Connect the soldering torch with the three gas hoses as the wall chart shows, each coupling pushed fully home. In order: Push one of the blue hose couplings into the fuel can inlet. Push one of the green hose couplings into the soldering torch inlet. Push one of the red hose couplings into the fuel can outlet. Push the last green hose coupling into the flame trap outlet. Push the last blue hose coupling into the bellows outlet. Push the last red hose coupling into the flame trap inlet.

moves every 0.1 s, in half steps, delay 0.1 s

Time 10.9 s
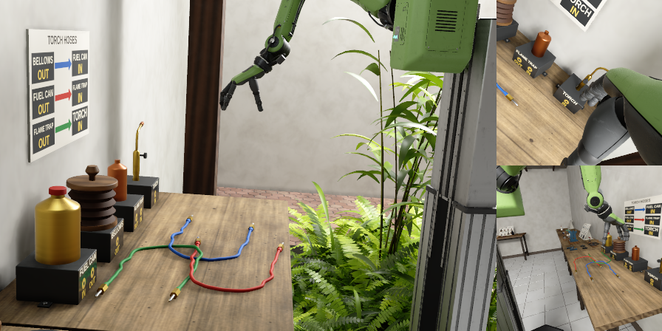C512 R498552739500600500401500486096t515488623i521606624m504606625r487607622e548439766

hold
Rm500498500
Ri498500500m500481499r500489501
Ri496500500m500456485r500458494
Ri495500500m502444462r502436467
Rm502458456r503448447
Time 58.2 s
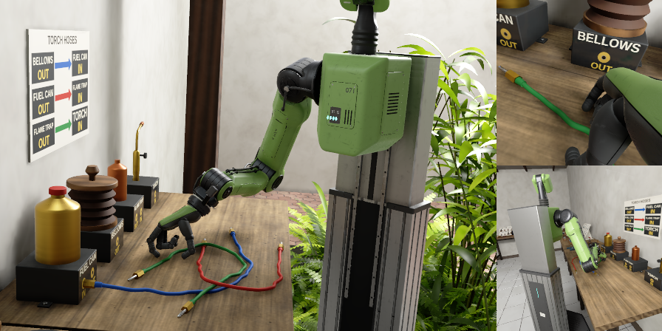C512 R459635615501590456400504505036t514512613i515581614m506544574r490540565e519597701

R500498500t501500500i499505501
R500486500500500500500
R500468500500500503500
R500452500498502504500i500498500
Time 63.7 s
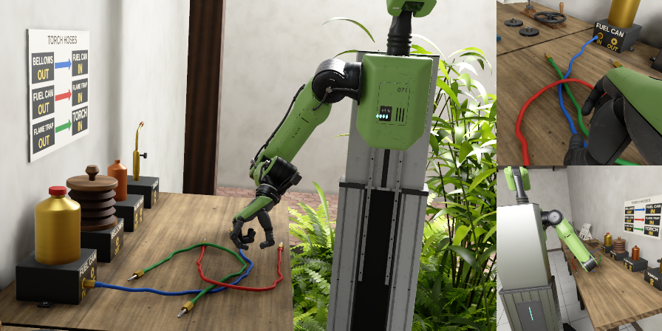C512 R511622598517590459408499460016t517525607i517569607m506543574r490541566e520594702

R458496493503508506500
R437498489503512509500
R423498485503516509500
R410498484503522509500
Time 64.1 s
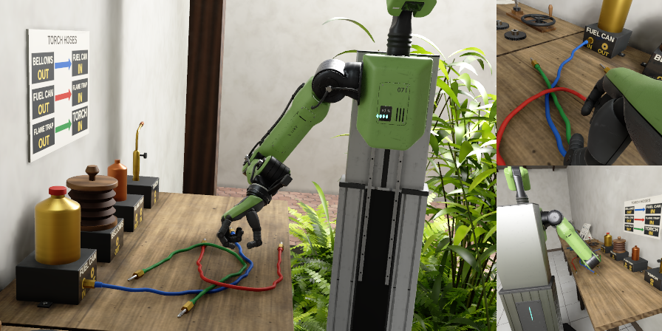C512 R501622597510591459406496466016t517525607i517569607m506543574r490541566e514592699

R403496482501526507500
R403496482500530506500
R401498483499532501500
R404500483497532500500
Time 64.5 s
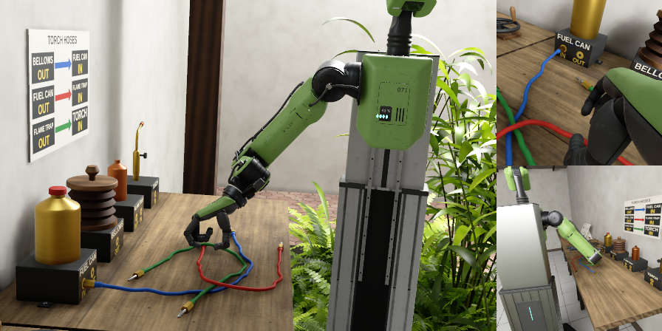C512 R480621593499591459401492485016t517525607i517569607m506543574r490541566e507588692

R408502485494534497500
R420506488493534496500
R432510490493532493500
R448512492493530493500
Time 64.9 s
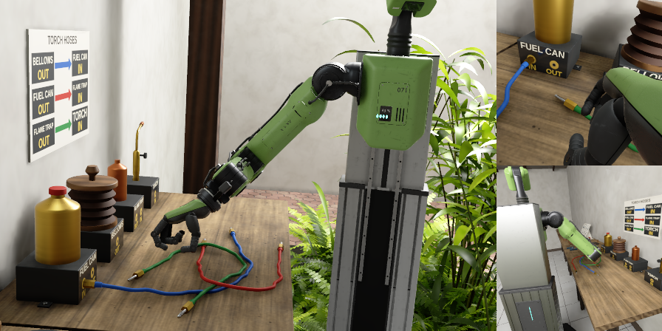C512 R462623589491590457401495510016t517525607i517569607m506543574r490541566e503587683

R462514495495526491500
R476514498496520493500
R489512500497514494500
R496506501
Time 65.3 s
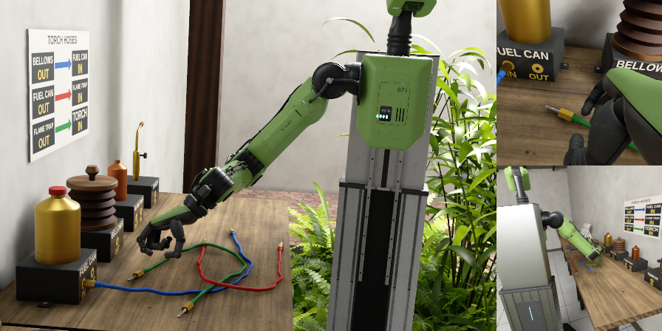C512 R455626588489589455404502527016t517525607i517569607m506543574r490541566e503588676

hold
hold
hold
R482506498499500501500
R463518493
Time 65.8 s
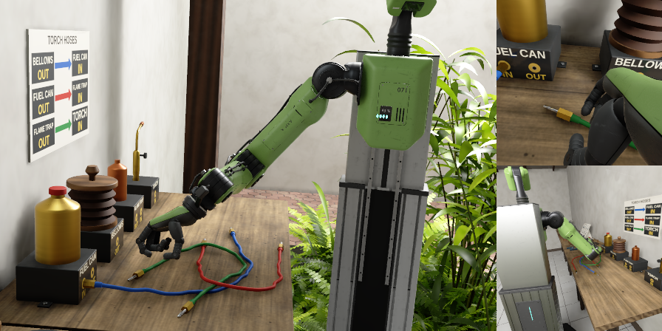C512 R454627588489589455404503529016t517525607i517569607m506543574r490541566e504588675

R461532493
R469544496500500497500
R482540498500500497500
R492528500500500497500
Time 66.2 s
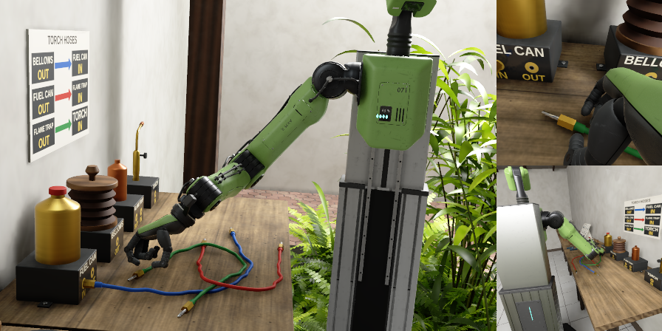C512 R447633587489588455404503529016t517525607i517569607m506543574r490541566e504588671

R499514501
hold
Ri500500501
hold
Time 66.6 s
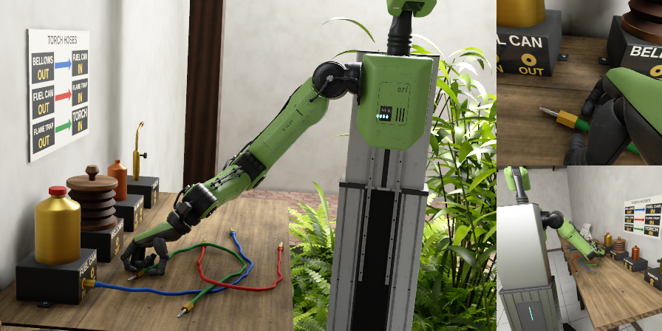C512 R446637587490589455404504528016t517525607i517569607m506543574r490541566e504589670

hold
Rt500504500i500497501
Rt500505500i500495501
Ri500495500
Ri500495500
Ri501495500
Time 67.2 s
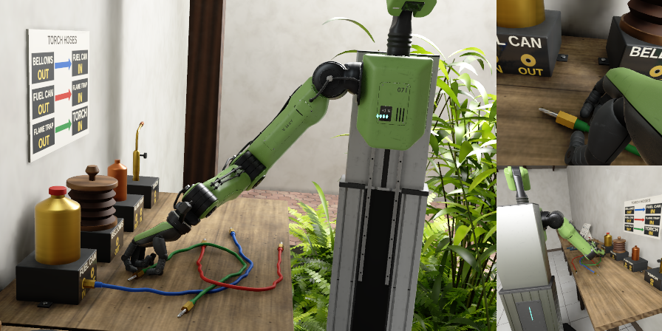C512 R446637587490589455404504529010t517529607i517565608m506543574r490541566e504589670

Rt501501500i501495500
Rt501502500i501495501
Rt500503500i500495501
Rt500504500i500495501
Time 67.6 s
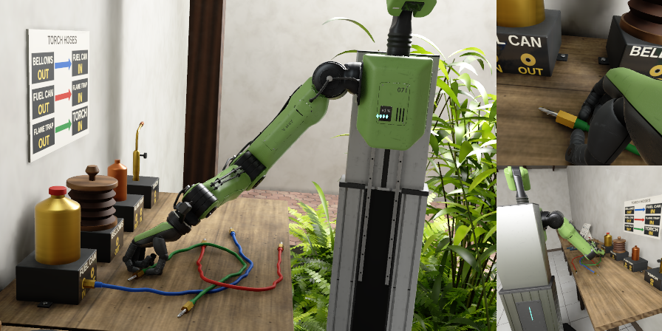C512 R446637587490589455404504529006t518531607i519560608m506543574r490541566e504589670

Rt500504500i500495500
Rt500501498i500498498
Rt501506496i502493496m500500498r500500498
Rt501511493i502489492m500500497r500500497
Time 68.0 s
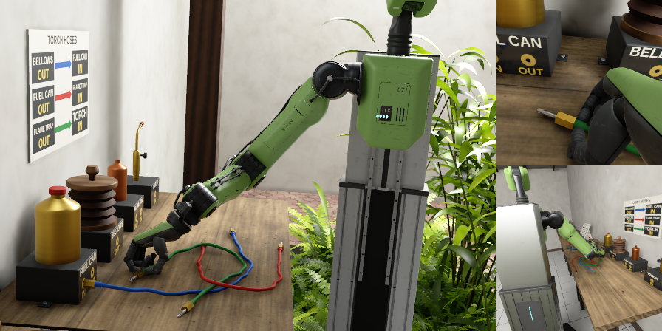C512 R446637587490589455404504529002t517533607i518557609m506543574r490541566e504589670

Rt501513494i502488493m500500497
Ri502489494m500500497r500500497
Rt501507497i501493497m500500497r500500497
Rt501505498i500494498m500500497
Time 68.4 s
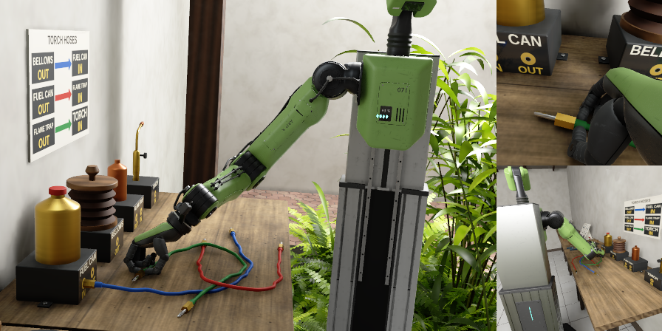C512 R446637587490589455404504529000t517535606i520555607m506543571r490541563e504589670

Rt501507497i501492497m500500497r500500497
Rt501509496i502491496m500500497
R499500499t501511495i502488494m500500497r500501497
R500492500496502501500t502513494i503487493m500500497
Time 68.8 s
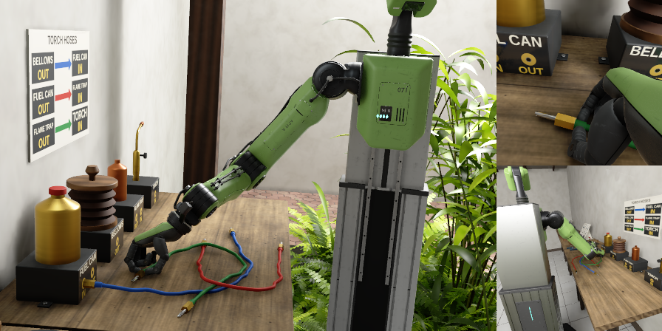C512 R446637587490589455404504529000t517534606i519555608m506544567r490541559e504589670

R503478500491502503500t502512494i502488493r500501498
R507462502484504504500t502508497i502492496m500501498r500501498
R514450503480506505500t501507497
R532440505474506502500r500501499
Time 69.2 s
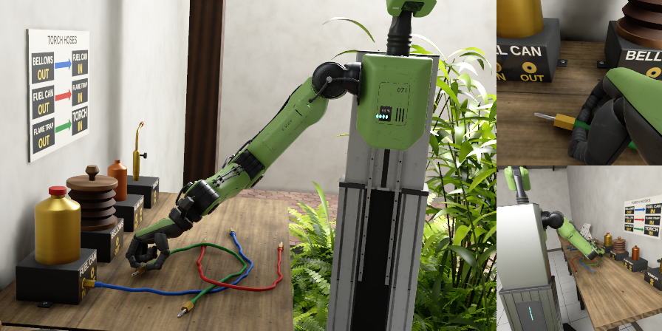C512 R447631587487584448405504531000t517534607i519555608m506544564r490542556e502587676

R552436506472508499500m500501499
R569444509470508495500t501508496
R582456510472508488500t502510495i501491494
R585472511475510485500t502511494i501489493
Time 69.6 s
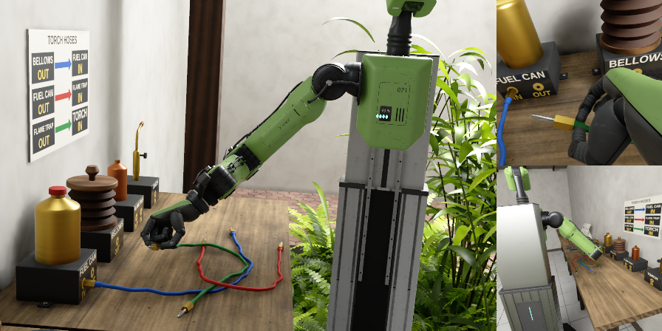C512 R456619588484574434407511534001t517534607i520555608m506545563r490543555e501585684

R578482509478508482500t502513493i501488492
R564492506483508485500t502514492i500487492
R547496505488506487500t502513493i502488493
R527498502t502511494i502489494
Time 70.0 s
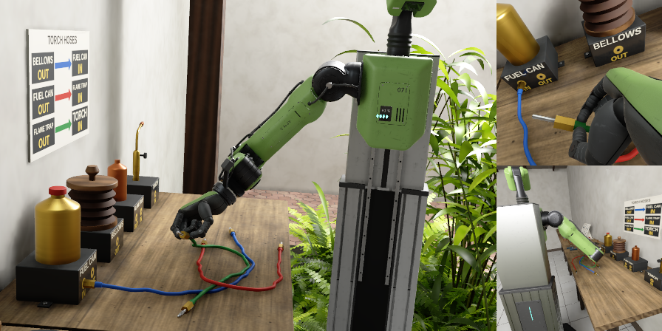C512 R472614590487564424411527537001t516534607i519555608m506545562r490543555e503586690

Rt502508496i501493496
Rt502509495i501491495
Rt503511494i500490494
Rt502508496i500492496
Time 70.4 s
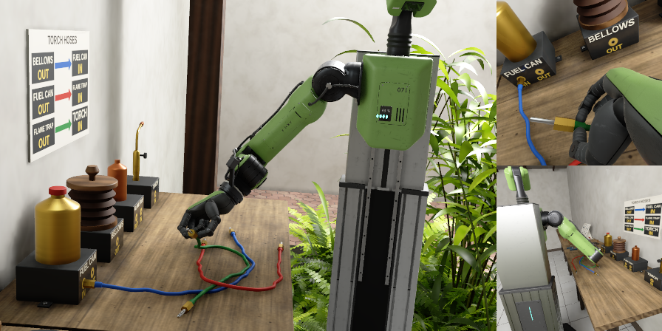C512 R476614590488562422412530537001t516534607i520555608m506545562r490543555e504587691

Rt503509495i502491495
Rt503511494i502490494
R500500503501502499500t503513493i502488493
R498500510503506497500t503514492i501487492
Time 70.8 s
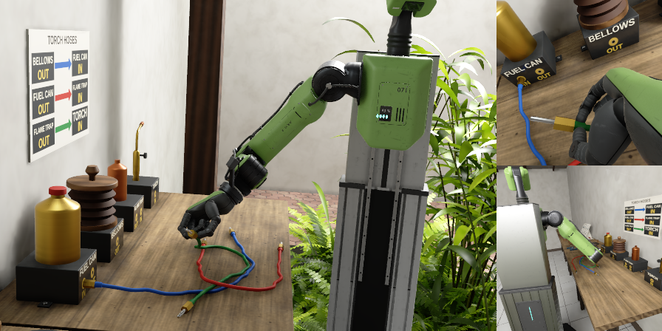C512 R476614590488562422412530537001t516534607i520555608m506545562r490543555e505587691

R497500517506510497500t503516491i502486491
R495500527509514497500t503514492i501487492
R492498532511518497500t503515491i502486491
R492498538511522497500t504516491
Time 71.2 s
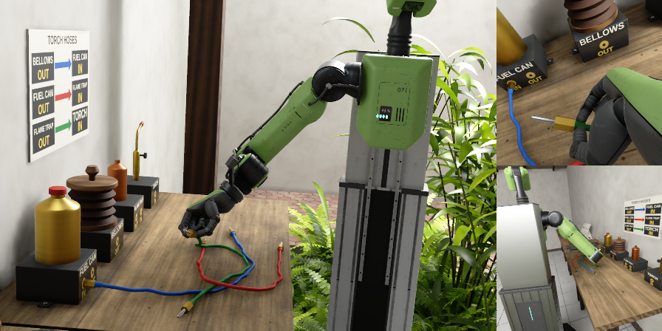C512 R475614593484565426415530544001t515534607i519554608m506545562r490543555e504587690

R492498535511522497500
R494500531510518499500
R497500520507512499500
hold
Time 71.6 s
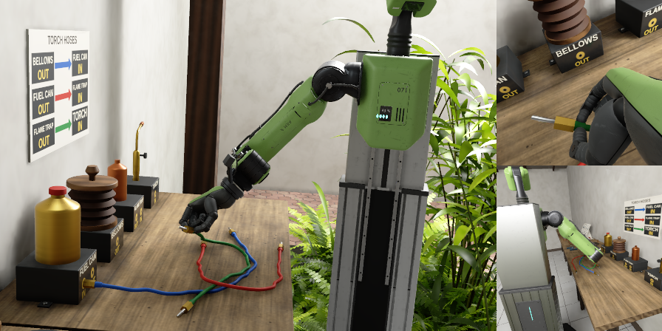C512 R473614601475571434423527558001t516534607i519554608m506545562r490543555e504587690

hold
hold
B500500498
B500500491
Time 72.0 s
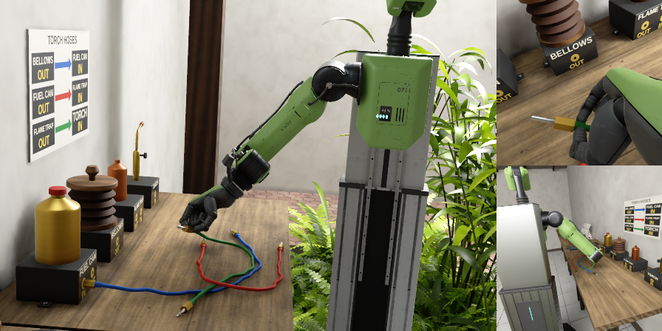C512 R472614602473572436425526561001t516534607i519554608m506545562r490543555e504587690

B501500480
R500500503500502500500t503514492i502487492 B502500469
Rt504515491i503486491 B502500459
Rt504516491 B502500451
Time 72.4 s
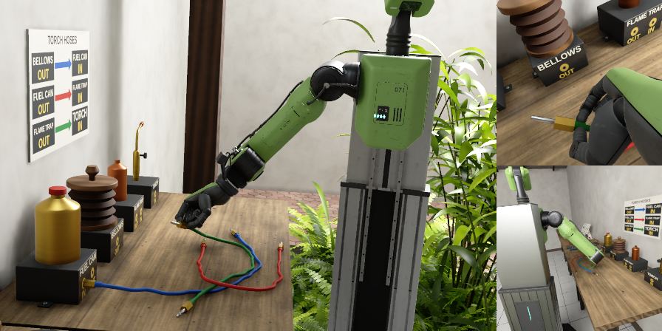C512 R467614611469572438430526566001t516534607i520554608m506545562r490543555e504587694

Rt503514492i502487492 B503500443
R501498501t503510495i502491495 B503500436
Rt502508496i501493496 B503500429
B503500425
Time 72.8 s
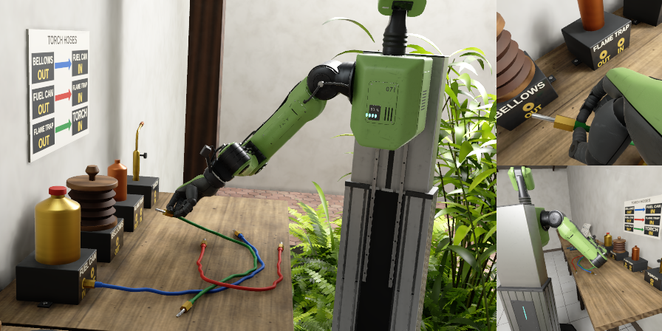C512 R456614635458572445442526577001t516534607i519554608m506545562r490543555e507587710

R500500503 B504500421
B504500420
B504500418
B503500419
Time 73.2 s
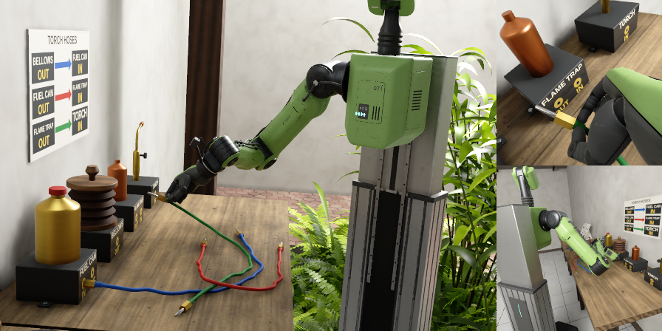C512 R448614674445572458465526590001t517534607i519555608m506545562r490543555e518587735

B503500421
B503500425
B504500429
B503500435
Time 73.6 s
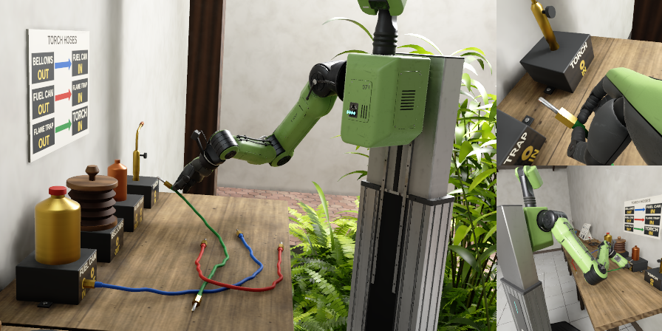C512 R450614704438572469484526595001t518534607i519555609m506545562r490543555e528587748

R499498499 B503500443
B502500451
B502500460
Rt501510495i502491495 B501500469
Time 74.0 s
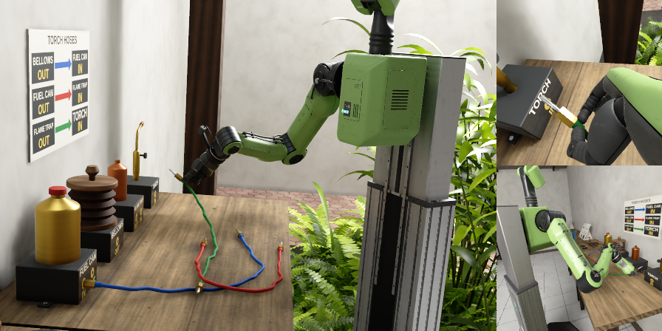C512 R455614728434572480500526596001t518534607i519555609m506545562r490543555e540587759

R500500497t500509496i502492496 B501500479
Rt500510495i502491495 B501500490
R499498499500498500500t499509496i501492495
hold
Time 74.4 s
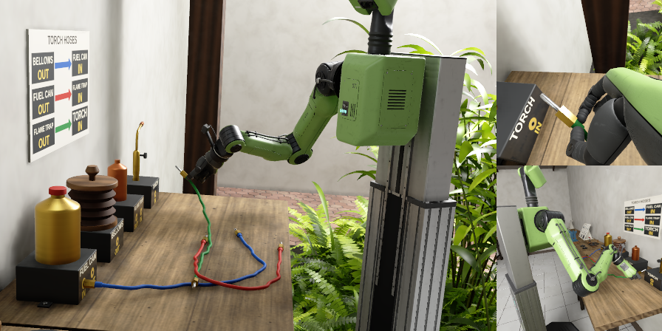C512 R457614735433572483505527596001t519534607i520555609m506545562r490543555e546587762

Rt500510495i502491494
Rt500512494i502489494
Rt500513493i501488492
Rt500515492i498487491
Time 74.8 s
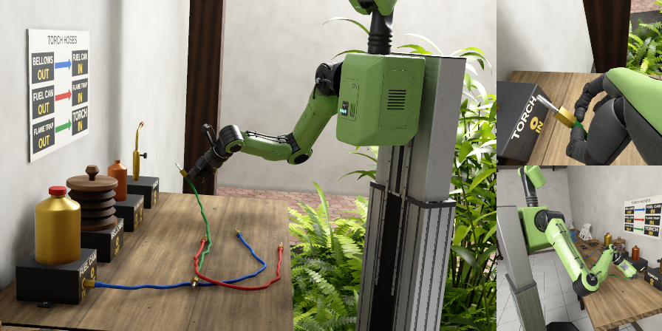C512 R457614735433572483504526596001t519534607i523554609m506545562r490543555e545587762

Rt501516491i498486490
hold
Rt502516491i501486490
hold
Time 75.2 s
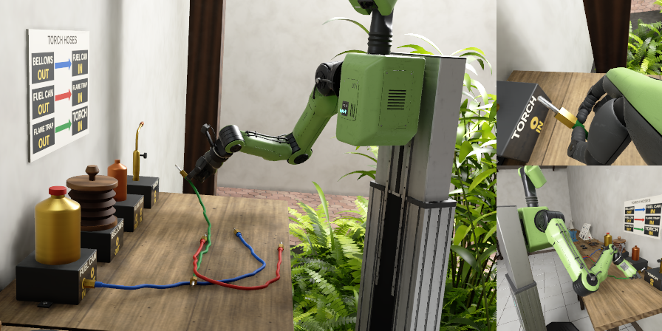C512 R457614735433572483504526596001t518534607i520554609m506545562r490543555e545587762

hold
hold
R501506501504498493500
R500514503509496486500
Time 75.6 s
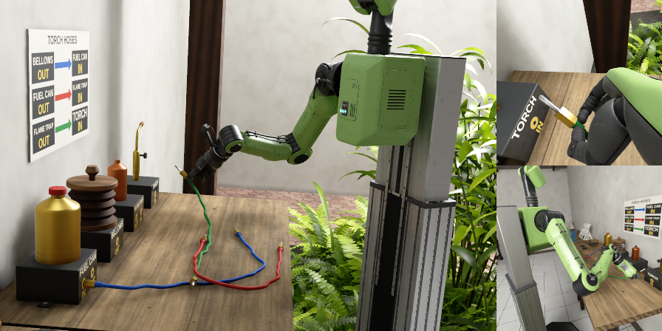C512 R457614735433572483504526596001t518534607i519554609m506545562r490543555e545587762

R497522503512494478500
R497526503512492472500
R493526504512492469500
R490528507512490466500
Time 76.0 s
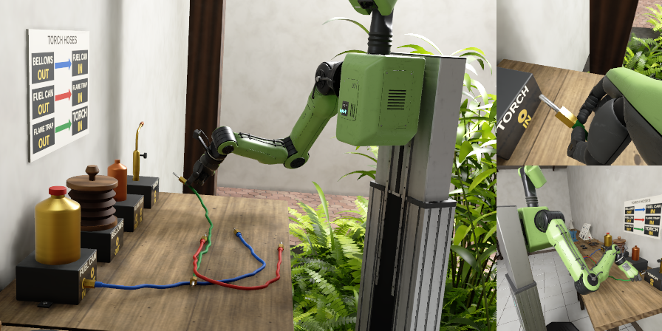C512 R457620736447584487503518598001t518534607i519554609m506545562r490543555e543590757

R486526505511490465500
R483526505508490465500
R480524505506488466500
R477522505504488466500
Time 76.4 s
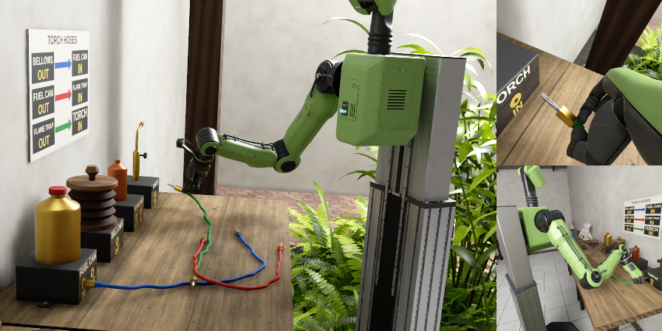C512 R454626737472595490500510599001t518534607i519554609m506545562r490543555e535592749

R479518504502490468500
R479514501499490473500
R483510502499492479500
R489506503499494487500
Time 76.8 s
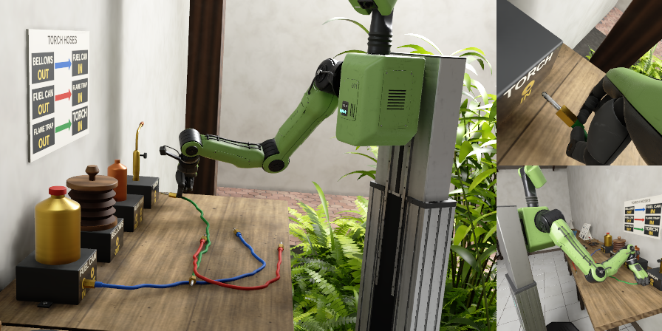C512 R450630737496599489494510599001t519534607i519554609m506545562r490543555e524590740

R494502500499496493500
hold
hold
hold
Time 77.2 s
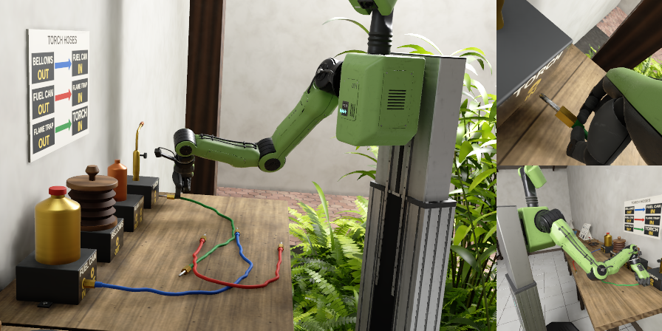C512 R450631737500599489493511599001t518534607i519554609m506545562r490543555e522590739

hold
R497496503
R494492503
R493492501
R494496500
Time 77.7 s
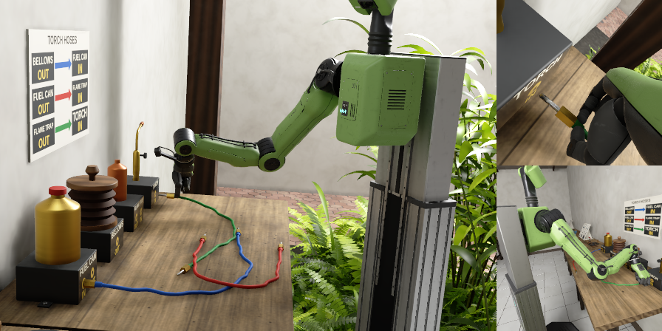C512 R449630738500599489493511599001t518534607i519554609m506545562r490543555e522589739

R497498500
hold
hold
R497500500
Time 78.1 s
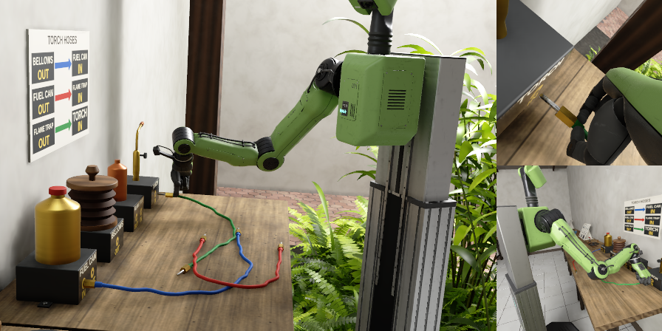C512 R448629738500599489493511599001t518534607i519554609m506545562r490543555e521589739

R494500500
R490498498
R489498500499500501500
R489500500
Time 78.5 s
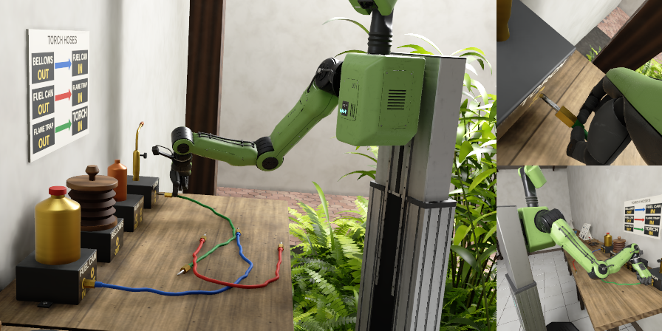C512 R447629738500599488493512599001t518534607i519554609m506545562r490543555e520589739

R489500500
R489500500499498499500
R489498500
hold
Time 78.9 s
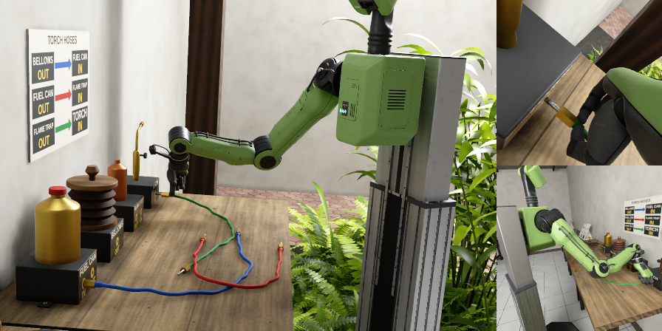C512 R445630738500599487493513599001t518534607i519554609m506545562r490543555e518587737

R497498500500500503500
R497500500
R497500500500500500500
hold
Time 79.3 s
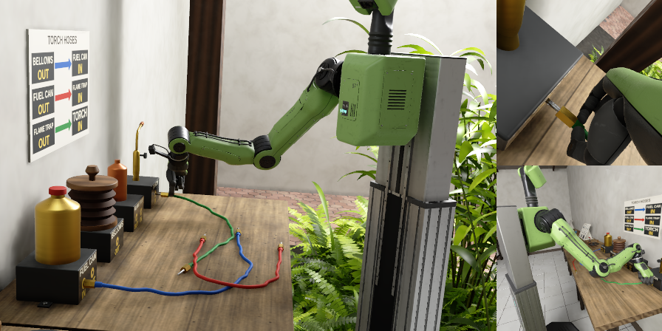C512 R444630738499599487493513599001t518534607i519554609m506545562r490543555e518588737

R497498500500498503500
R497498503501496510500
R494498506502494520500
R494498503501496527500
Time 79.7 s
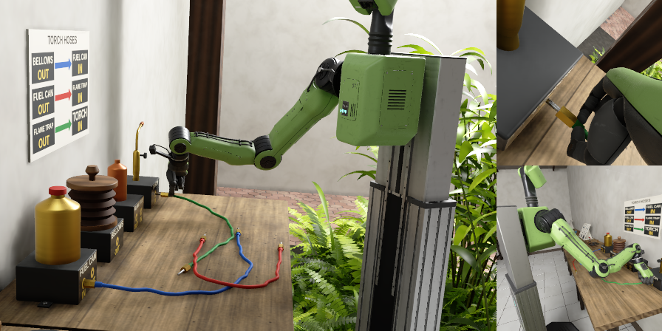C512 R444630738497599488492512599001t518534607i519554609m506545562r490543555e520588738

R494498500499500528500
R494498500498502527500
R493498498495502527500
R493498498495502527500
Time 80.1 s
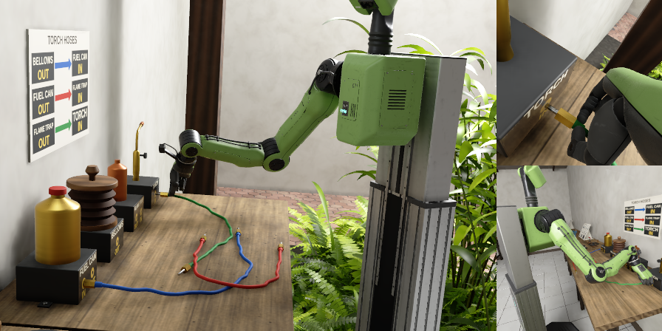C512 R443630739479597488489510599000t518534607i519554609m506545562r490543555e527590744

R490498498494502525500
R487496498495500518500
R483494500
R480490500
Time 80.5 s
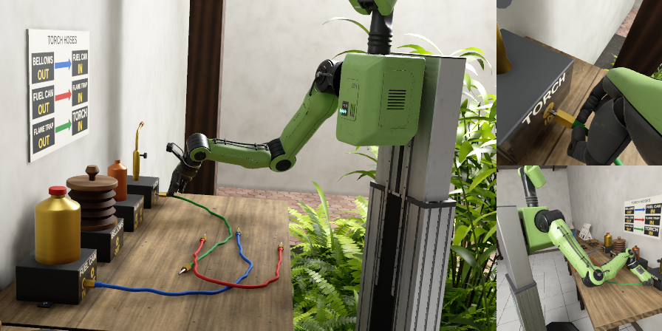C512 R442630739463592485489512599001t518535607i519555610m506545562r490543555e531591747

R476492498499500501500
R472492499
R467490501
R463490499
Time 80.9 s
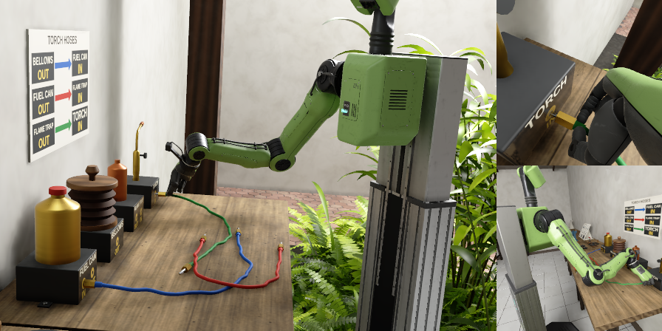C512 R441629739464592485490512599001t517535607i518555610m506545562r490543555e530591747

R460490499
R462492500
R477492499
R487494498
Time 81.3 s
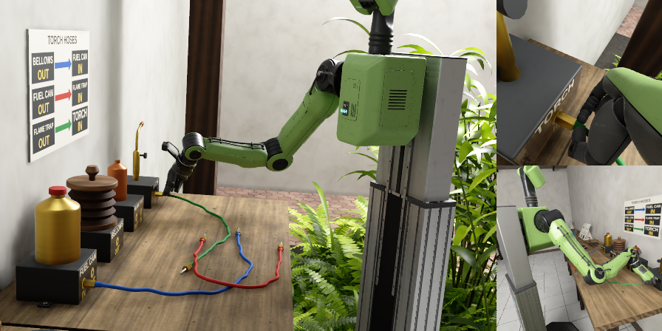C512 R438629739464592484490513599001t517534607i518555609m506545562r490543555e528590746

R496498498
R503500497
R507502496
R507500496
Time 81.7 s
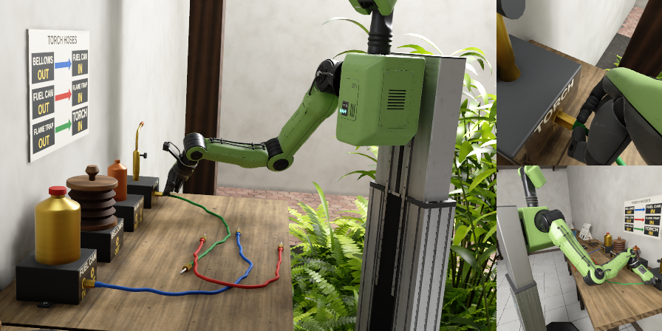C512 R438630739462591484489513599001t518534607i519555610m506545562r490543555e529590746

R506500497
hold
hold
R501500499
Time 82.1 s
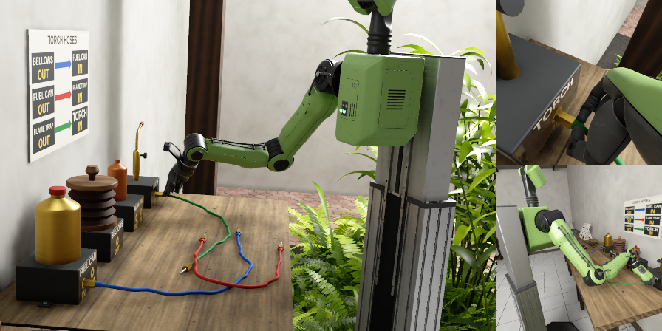C512 R439630739462591484489513599001t519535607i519555610m506545562r490543555e530590747

Rt500510495i502491492m500499503r500499503
R501500499t499499498i500504496m500499506r500499505
R501498499t499492500i499513498m500497509r500496507
R504490502504496502500t498491501i498514499m500499505r500498507
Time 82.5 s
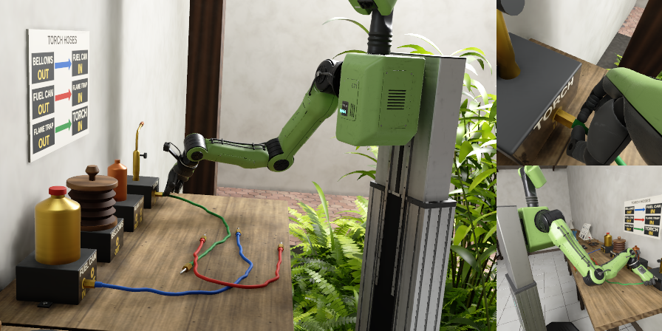C512 R439630739462591484489513599003t518533606i518559607m506544568r490541560e530591746

R510480504507492502500t498490502r500499506
R520472506511486500500t499495500i499504500m500501504
R532466508516482499500t500498499
R545464512518480496500
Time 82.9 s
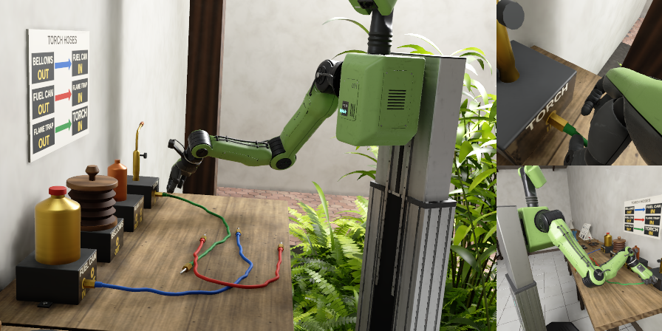C512 R442625740463592486481507598017t517524607i517570608m506543572r490540566e532590750

R558468514521478493500t500501500
R565474516523478489500
R570480516526478486500
R572486514524478485500
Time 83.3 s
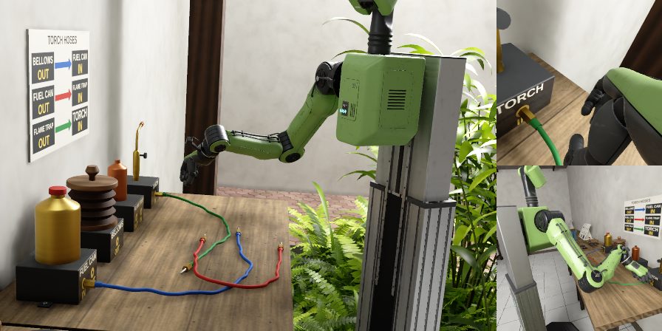C512 R455619743470595497466492594017t517525607i517570608m506544574r490540566e539586760

R572490514524480482500
R572494514523480481500
R575498515522480479500
R576500513522482476500
